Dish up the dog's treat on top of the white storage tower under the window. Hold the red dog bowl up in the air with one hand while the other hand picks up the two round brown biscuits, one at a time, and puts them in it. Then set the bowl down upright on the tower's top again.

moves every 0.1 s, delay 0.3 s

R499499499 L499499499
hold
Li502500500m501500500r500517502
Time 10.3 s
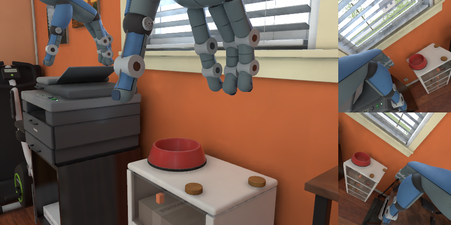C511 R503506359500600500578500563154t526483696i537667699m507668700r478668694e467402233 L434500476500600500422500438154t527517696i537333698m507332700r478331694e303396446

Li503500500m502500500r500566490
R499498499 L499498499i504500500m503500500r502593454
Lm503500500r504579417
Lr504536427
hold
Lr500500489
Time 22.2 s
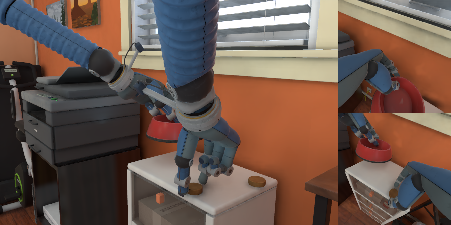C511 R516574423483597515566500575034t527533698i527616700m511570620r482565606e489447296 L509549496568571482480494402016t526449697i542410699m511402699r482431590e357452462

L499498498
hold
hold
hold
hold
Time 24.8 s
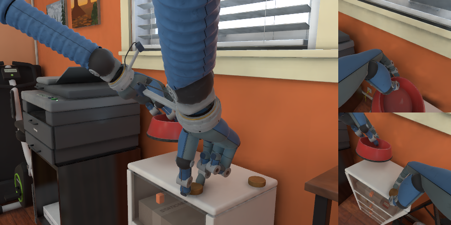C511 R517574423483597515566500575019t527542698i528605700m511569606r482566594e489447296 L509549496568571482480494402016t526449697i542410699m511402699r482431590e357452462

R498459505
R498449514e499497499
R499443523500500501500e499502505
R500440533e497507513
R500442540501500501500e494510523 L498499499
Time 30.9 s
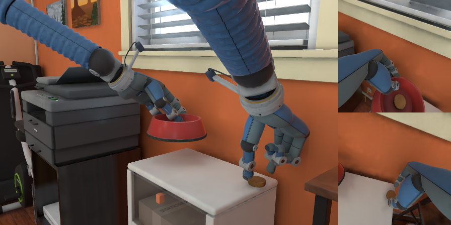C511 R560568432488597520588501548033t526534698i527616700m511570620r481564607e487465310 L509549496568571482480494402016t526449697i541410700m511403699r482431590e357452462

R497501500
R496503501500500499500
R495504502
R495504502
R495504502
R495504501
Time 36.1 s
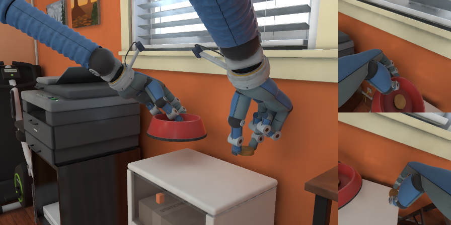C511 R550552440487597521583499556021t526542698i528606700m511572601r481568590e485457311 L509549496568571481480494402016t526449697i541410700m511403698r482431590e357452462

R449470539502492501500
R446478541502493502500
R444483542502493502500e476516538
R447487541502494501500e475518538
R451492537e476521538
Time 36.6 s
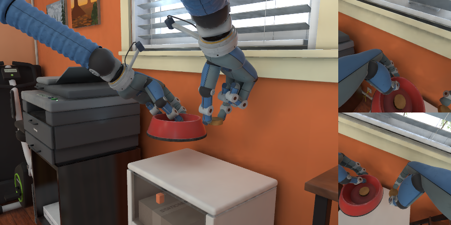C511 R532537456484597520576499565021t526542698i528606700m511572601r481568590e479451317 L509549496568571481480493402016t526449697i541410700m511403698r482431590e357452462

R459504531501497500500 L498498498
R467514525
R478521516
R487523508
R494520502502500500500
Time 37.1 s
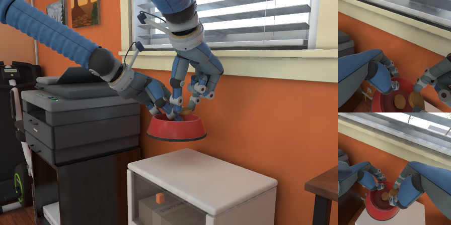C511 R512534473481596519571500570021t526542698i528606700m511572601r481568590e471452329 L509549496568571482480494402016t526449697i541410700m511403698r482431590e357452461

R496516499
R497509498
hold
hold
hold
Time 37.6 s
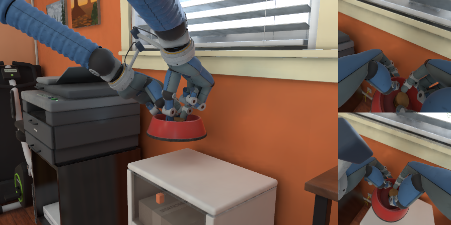C511 R508543477480596520571500571021t526542698i528606700m511572601r481568590e468457334 L509549496568571482480494402016t526449697i541410700m511403698r482431590e357452461

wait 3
R499498496
hold
hold
R499497497
hold
hold
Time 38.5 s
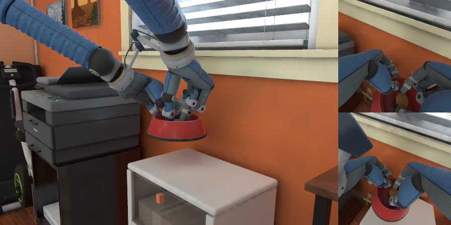C511 R508544477480596520571499571021t526542698i528606700m511572601r481568590e468458333 L509549496568571482480494402016t526449697i541410700m511403698r482431590e357452461

hold
Rt501506499i501494499
Rt499500500i500499500
Rt500499500i500502500
Rt500497500i500503500
Rt500497500i499504500
Rt500495500i499505500m500499505r500499504
Rt500497500m500498511r500498508
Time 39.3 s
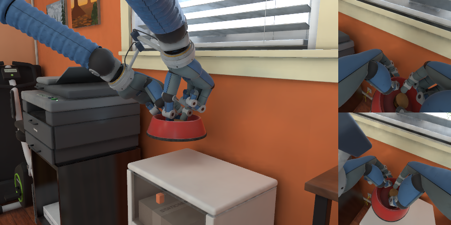C511 R508544476480596520571500571023t526540698i528607700m511572601r481568590e468458333 L509549496568571482480494402016t526449697i541410700m511403698r482431590e357452461

Rt501498500i500503500m500497512r500496510
Rm500500510r500498510
Rm499501507r500499508
R499493496m500500504
R499485496m500500504
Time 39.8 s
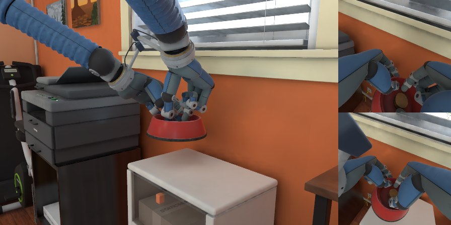C511 R508544476480596520571499571029t526536698i527613700m511569611r481565598e468458333 L509549496568571482480494402016t526449697i541410700m511403698r482431590e357452461

R502473492r500500501
R505462488
R512457478t500492500i499508500 L498503498
R519459466t500489500i499511500e516488478 L498512497500500500500
R523467454t500490500e524487466 L499522497501500499500
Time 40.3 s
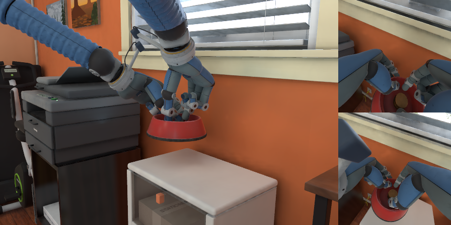C511 R508542476480596520571499571030t526536698i527614700m511569619r481564606e468456333 L509549496568571481480494402016t526449697i541410700m511403698r482431590e357452461

R525476443e529487455 L499529497
R525483436e530487450 L499532497
R523488433e528489448 L498533498
R521490437e525494452 L498531498500500499500e506543502
R519493444e520500460 L498527498e504543503
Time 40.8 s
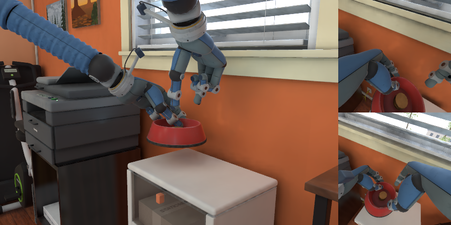C511 R515528463482596521571498570046t526525698i526625700m511570620r481564606e475444319 L509554496568571482480494402016t526449697i541410700m511403698r482431590e358456462

R515496458e515507474 L498522499500499499500t503472491i498512495m498519490e504537501
R509497475 L498517499e507527498
L498512499e509519496
R500498496 L498508499500500499500e508515496
Re501513511 L498504499m500518491e508512495
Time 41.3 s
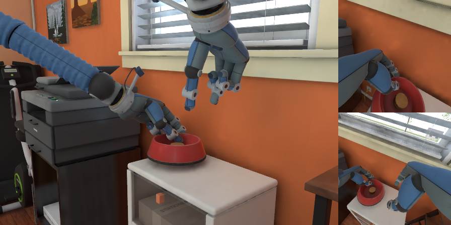C511 R524524440482596522571497570047t527524698i526625700m511570620r481564606e484435296 L509567496569571482480495402016t526449697i541410700m511403698r482431590e357469464

L498502499e509509495
hold
hold
hold
hold
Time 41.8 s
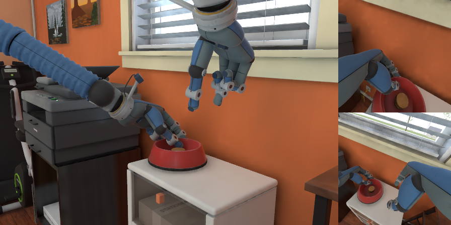C511 R525524437481596521571499571047t527524698i526625700m511570620r481564606e485435295 L509570496570570483480496402016t527449698i542411699m511404698r482431590e357473465

hold
hold
R498499500
hold
hold
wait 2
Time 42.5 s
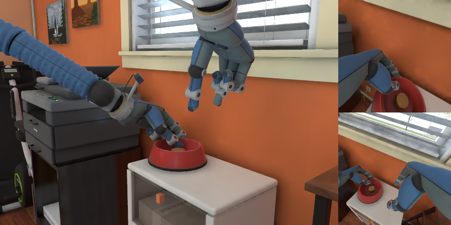C511 R525524437481596520571499571047t527524698i526625700m511570620r481564606e485436295 L509570496570570483480496402016t527449698i542411699m511404698r482431590e358473465

L499497499
hold
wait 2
L498498498500500500500t501476493i498510496m499515493
Lt500490497i499504498m499506497
Lt500501500i500499500m500499500
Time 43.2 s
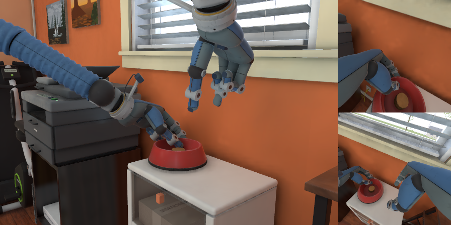C511 R525525438480596520571499571047t527524698i526625700m511570620r481564606e485436295 L509570496569570483480496402016t527449698i542410699m511404698r482431590e358472465

Lt500502500i500498500m500498500
Lt501503500i500497500m500497500
Lt501504500i500496500m500496500
L499499499t500505500i500489500m500494501r500502506
Lt500501500i500490500m500496501r500504510
Lr500504511
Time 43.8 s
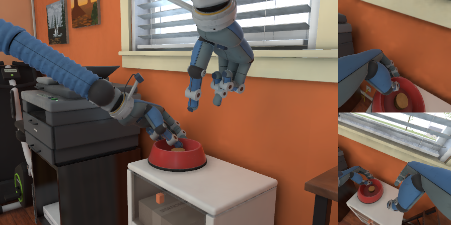C511 R525524438481596520571499571047t527524698i526625700m511570620r481564606e485436295 L509570496569570483480496402021t526452698i542408699m511401698r482431590e357472465

Lr500501509
Lr500500506
L498495498r500500504
L498490499r500500502
L498480499
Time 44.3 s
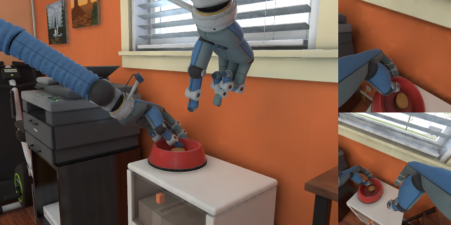C511 R525524438481596520571499571047t527524698i526625700m511570620r481564606e485436295 L509570496569570483480496402032t527454698i542397699m511396699r482436602e358472465

L497471498t500503500i500496500m500496500
L494460497t500512500i500488500m500488500
L489453494t500514500i500486500m500487500
L480451492
L470454487
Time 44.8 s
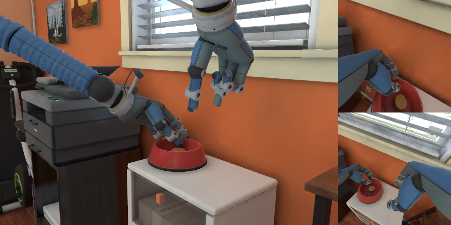C511 R525524438480596520571499571047t527524698i526625700m511570620r481564606e485436295 L509566496570570483480496402033t527455698i542396699m511395699r482435606e356469465

L459460484
L452465481
L452471481e462476510
L457477482e467480507
L470485487
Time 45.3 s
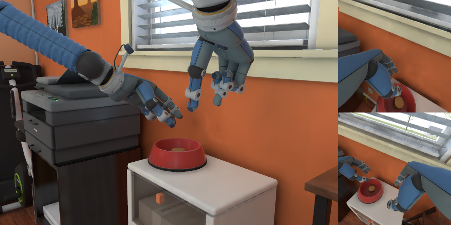C511 R525524437480596520571500571047t527524698i526625700m511570620r481564606e485436295 L501547493570570485481497402060t527468698i542382699m511383699r482435606e346455468

hold
L494498496
hold
hold
hold
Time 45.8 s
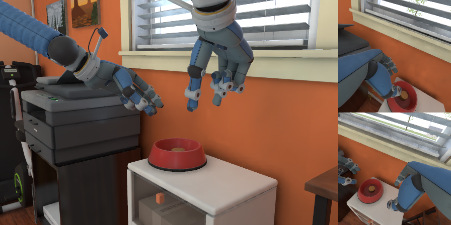C511 R524524438480596520571499571047t527524698i526625700m511570620r481564606e485436295 L486538488570569484481497402060t527468698i542382699m511383699r482435606e331447472

hold
hold
L500498498
hold
hold
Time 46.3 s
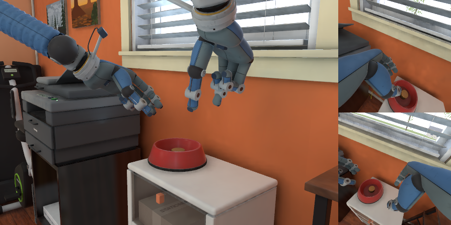C511 R524524438481596520571499571047t527524698i526625700m511570620r481564606e485436295 L486539487570570483480496402060t527468698i542382699m511383699r482435606e331447472

hold
hold
hold
hold
hold
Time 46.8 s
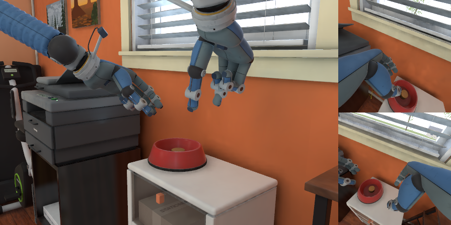C511 R525524438481596520571499571047t527524698i526625700m511570620r481564606e485436295 L486539487569570483480496402060t527468698i542382699m511383699r482435606e331447472

hold
hold
hold
hold
hold
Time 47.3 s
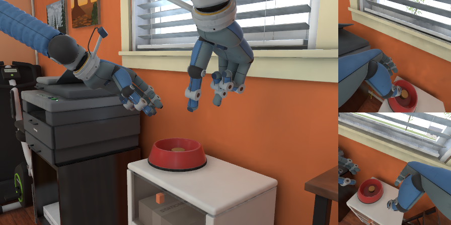C511 R525524438481596520571499571047t527524698i526625700m511570620r481564606e485436295 L486539487569570483480496402060t527468698i542382699m511383699r482435606e331447472

done
